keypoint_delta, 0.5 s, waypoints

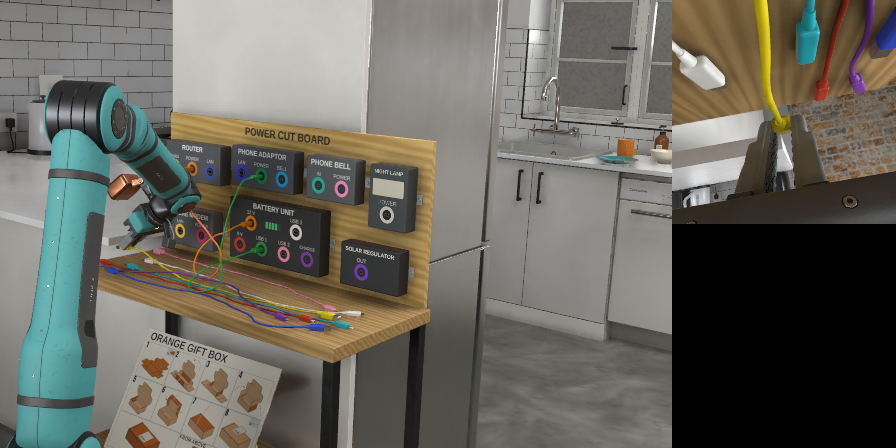R -492 494 2072, -63 67 40, -53 0 -85, 13. Camera 545, 1 20 98, 100 -4 0

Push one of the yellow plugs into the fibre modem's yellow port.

R410426465519513501528513526
